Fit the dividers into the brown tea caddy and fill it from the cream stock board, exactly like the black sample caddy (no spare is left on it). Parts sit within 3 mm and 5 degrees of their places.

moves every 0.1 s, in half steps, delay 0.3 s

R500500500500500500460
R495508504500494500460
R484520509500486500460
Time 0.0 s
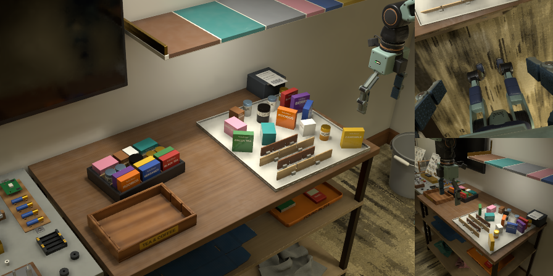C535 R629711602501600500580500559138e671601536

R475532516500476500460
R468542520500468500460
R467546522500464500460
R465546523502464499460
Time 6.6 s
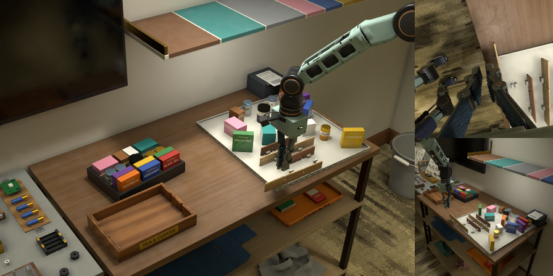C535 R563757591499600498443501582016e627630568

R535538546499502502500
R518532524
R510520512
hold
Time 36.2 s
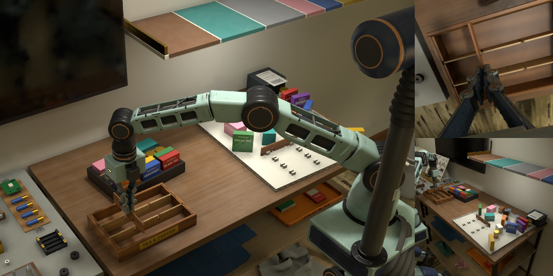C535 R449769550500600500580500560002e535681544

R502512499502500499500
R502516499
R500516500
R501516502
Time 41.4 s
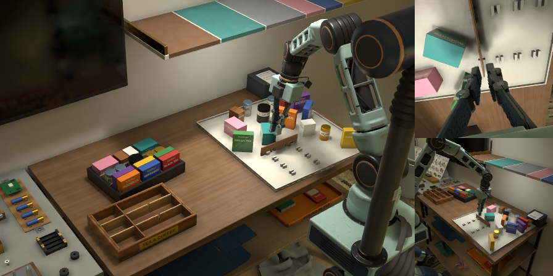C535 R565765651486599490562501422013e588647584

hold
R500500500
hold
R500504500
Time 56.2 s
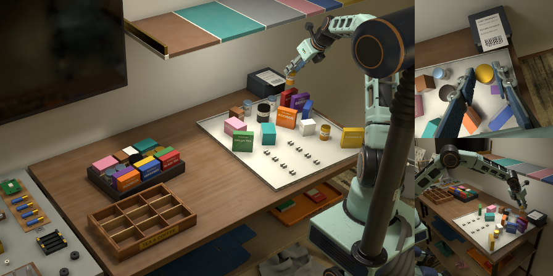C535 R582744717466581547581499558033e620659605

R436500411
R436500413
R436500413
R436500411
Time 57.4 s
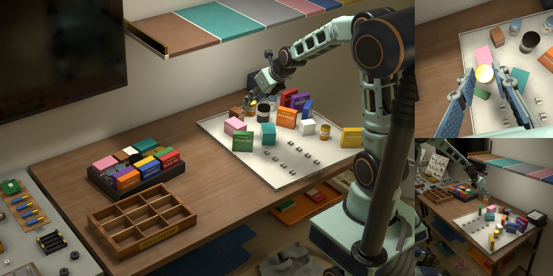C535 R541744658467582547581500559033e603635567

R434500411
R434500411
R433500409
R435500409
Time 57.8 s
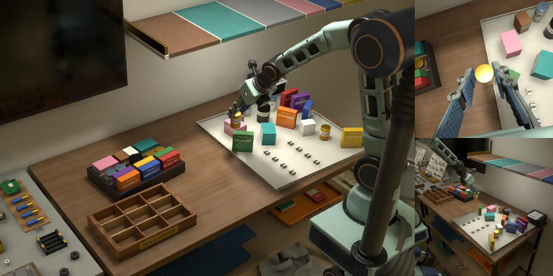C535 R527744639466582546581500559033e598633556

R433500409e476502463
R433500409
R435500409
R436500411
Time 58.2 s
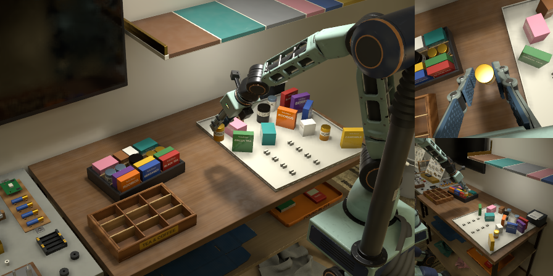C535 R513744619466582546581500559033e595633548

R436500411498498501500
R433500409
R438500412
R436500411
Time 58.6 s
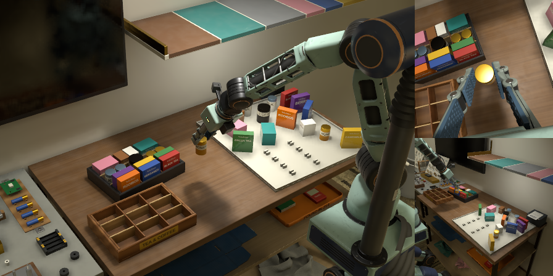C535 R499744600467582546581500559033e589634541

R436500411
R435500409501498502500
R435500409
R436500413
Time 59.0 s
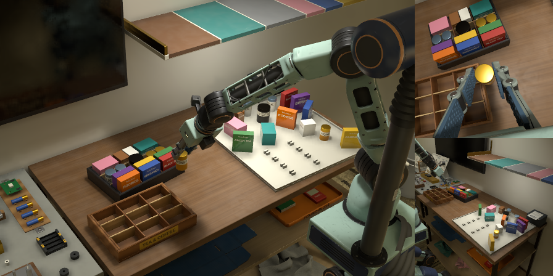C535 R484743580466582546580500559033e581637534

R436500411
R436500411
R436498413
R432500412
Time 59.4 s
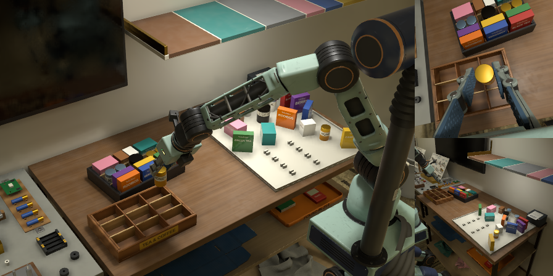C535 R470744561466582546580500560033e572642527

R429500423
R418500441
R413504468
R430530504
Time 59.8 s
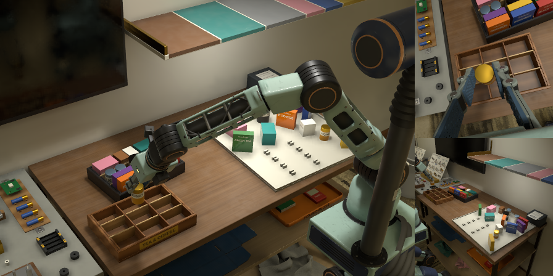C535 R456743541466582546580500560033e562651519

R455554532
R478560530
R491552513501498502500
R501530502
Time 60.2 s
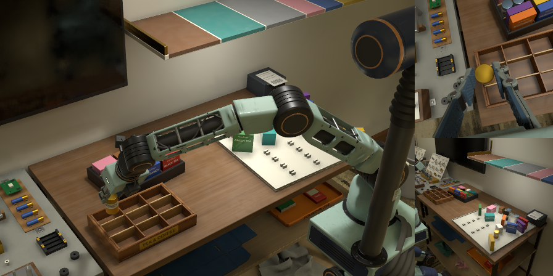C535 R440748537467582546581499559033e548665517

R500510500
R501500502
hold
hold
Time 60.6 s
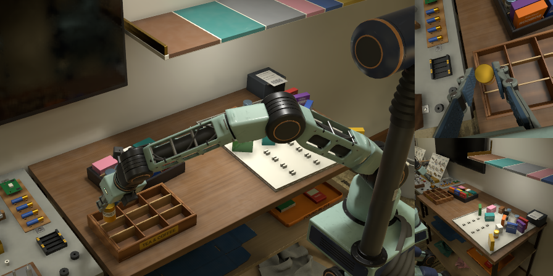C535 R438757540465582546580500560033e544670517

hold
R504506499
R507514496499500498500
R505518496
R502522499
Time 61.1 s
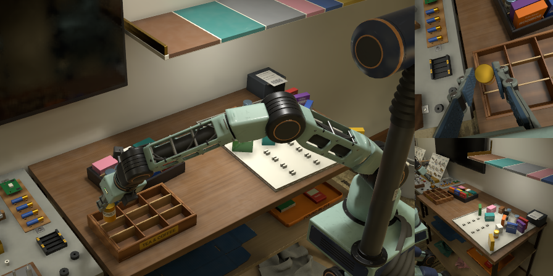C535 R438757540466582546580500560033e544670517

R500532500
R500542500
R500546500
R500546500
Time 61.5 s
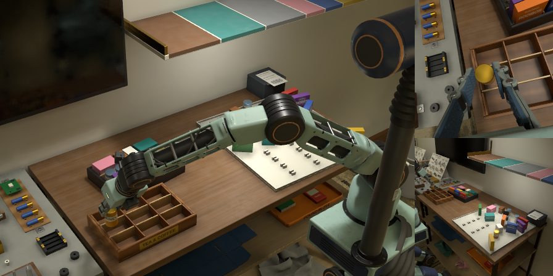C535 R439762540466582546580500560033e544671516

R500542500
R500530500
R500516500
hold
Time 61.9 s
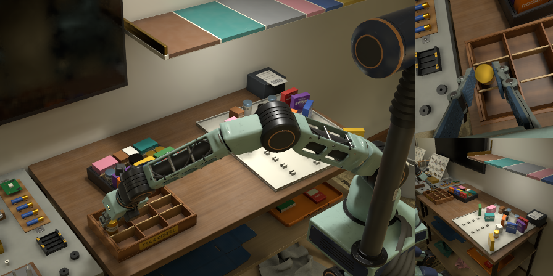C535 R439772540466582546580499560033e542675515

hold
hold
R500498500500500500513
hold
R500500500
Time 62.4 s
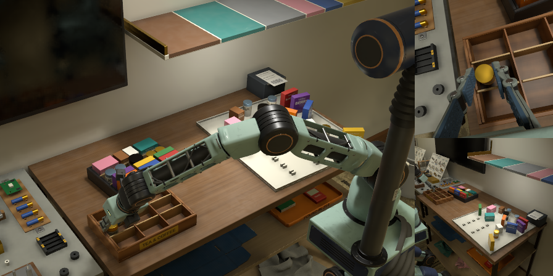C535 R439775540466582546580500560033e540677515

hold
R502486499
R502460501
R522448516498500501500
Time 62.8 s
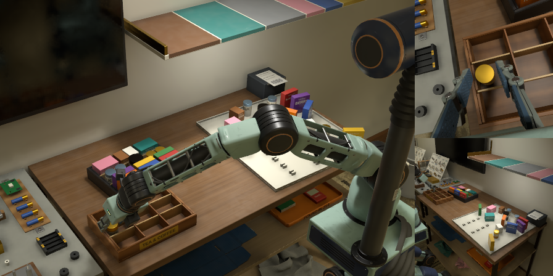C535 R439775540466582546580500560046e541677515

R554460542497500497500
R577478562495500497500
R585490568494500495500
R587496566494502495512
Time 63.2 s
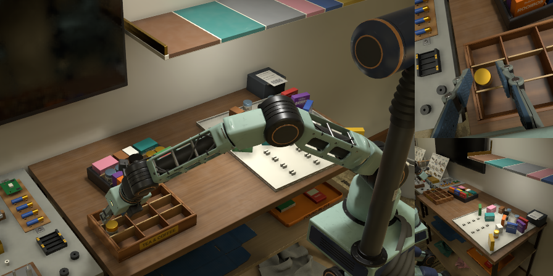C535 R442767542466583545580500560046e543672516

R587498566496502495500
R587498568496502495500
R587498568494502493500
R586498564494502493500
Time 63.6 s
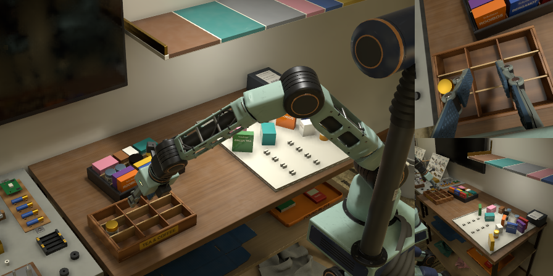C535 R461765556468585542580501560049e554656522

R587498566494500495500
R584498564496500495500
R587498566496502495500
R586498564494502495500
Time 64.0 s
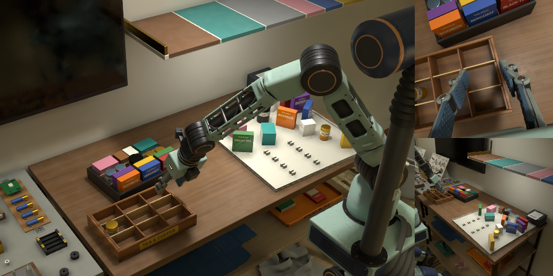C535 R480764571471588538580501560058e565646530

R589496567494502495500
R587498568494500493500
R587498566496500493500
R587498568496502495500
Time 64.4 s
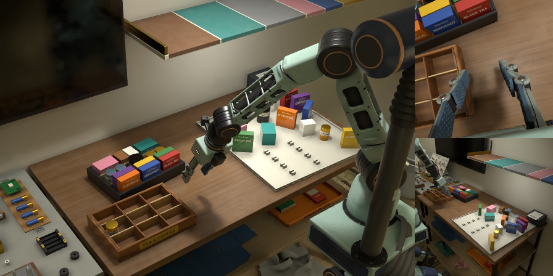C535 R499764585473590535580501560058e576639539

R586498564494502495500
R587498566494502495500
R587496566496500495500
R587496566496500495500
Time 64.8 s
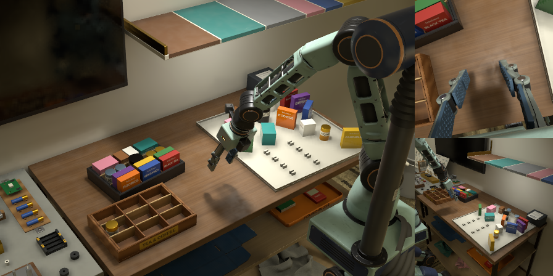C535 R518763600476592532580500560058e586635547

R587498566494500495500
R589498565494500495500
R589498565496500495500
R587498566496500495500
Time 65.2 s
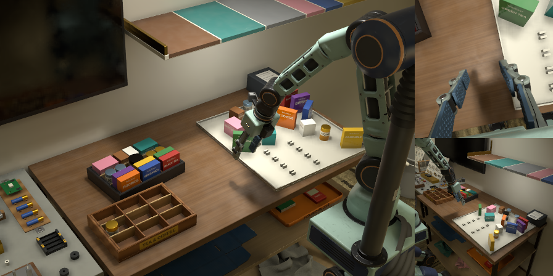C535 R537762614479594528581501559058e596633553

R587498568496500495500
R587496568496500495500
R589496567496500495500
R589498565496502495500
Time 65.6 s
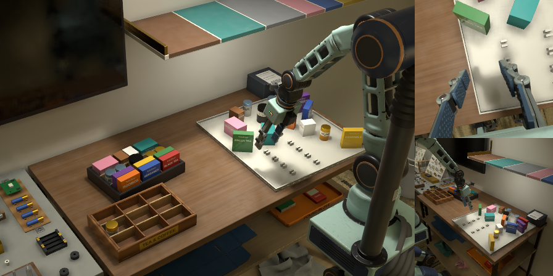C535 R556762628481595524581501559058e602633558

R586498564496502495500
R586498564496500495500
R589498565496500495500
R587498566496500495500
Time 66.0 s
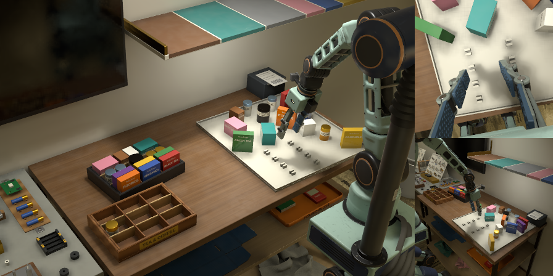C535 R575761643484597521581501559058e605634565

R587496566496502495500
R587500566496502495500
R582504563496500495500
R571514554497500497500
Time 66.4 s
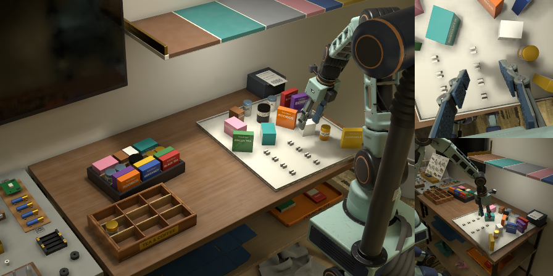C535 R594760657487598517581500559058e608637575

R546524536
R525524520499500498500
hold
R501502502
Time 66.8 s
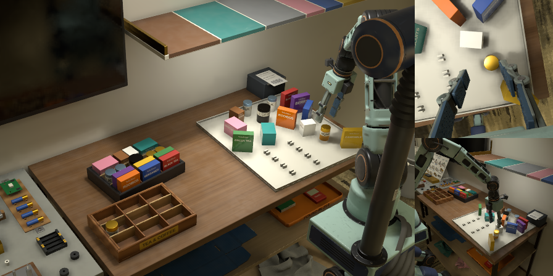C535 R611762670489598514581501559058e612643586

hold
hold
R498524501
R495548506
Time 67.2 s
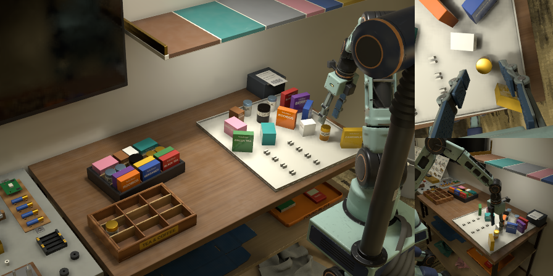C535 R612765672490599514581500559058e613646590

R495554506500502500500
R497542505
R498522501
R500506500
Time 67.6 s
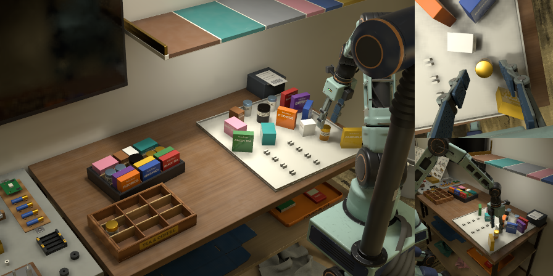C535 R612771672490599513581500559058e613648593

hold
R500500500500500500472
hold
hold
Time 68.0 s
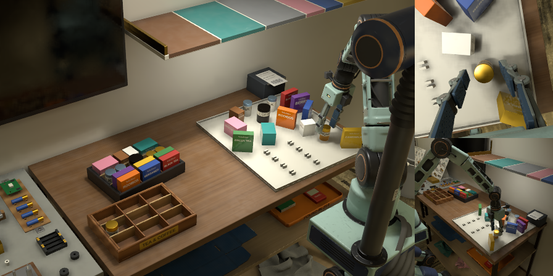C535 R612776673490599514581500558058e613650596

hold
hold
hold
R500494500
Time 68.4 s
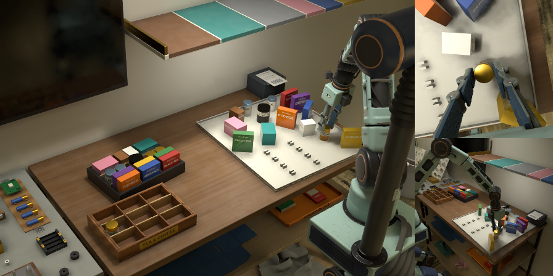C535 R612776673490599514581500558034e613650596

R500470500500500500495
R494448495502498499500
R465448475500494500500
R433464451500488500500
R417482439500486500500
